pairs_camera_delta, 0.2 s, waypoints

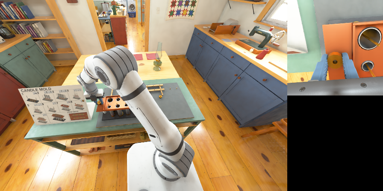R -326 54 717, 0 65 76, 99 -9 8, 27. Base. Head -7 49. Camera 739, 0 -66 -75

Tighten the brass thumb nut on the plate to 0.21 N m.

position x=+0 y=+0 z=+1 rotation rx=+0.0 ry=+35.6 rz=+40.9 grip=-11 | base forward=+0 left=+0 turn_left=+0.0 | head pan=+0.1 tilt=+0.0
